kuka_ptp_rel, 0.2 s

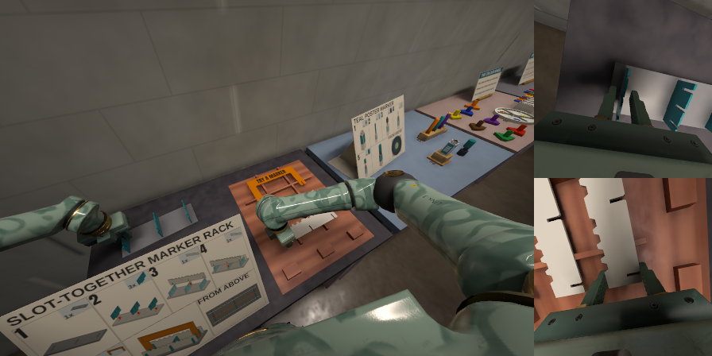R joints 63 28 -98 99 86 -106 10, 385 -157 21, 5 -26 -97, -98 -22 1, 54. L joints 85 50 -119 79 -115 53 42, 519 385 44, 20 6 -98, 30 -95 0, 24. Torso joints 395. Base. Camera 125 -21 629, 66 -18 -73, -26 -97 0

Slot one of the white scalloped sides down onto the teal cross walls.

R: PTP_REL {A1 2.64, A2 0.96, A3 0.28, A4 3.50, A5 3.37, A6 -2.68, A7 2.29}
R: GRIP(44.8)
L: PTP_REL {A1 2.86, A2 1.69, A3 -0.03, A4 3.26, A5 -0.49, A6 2.39, A7 -0.71}
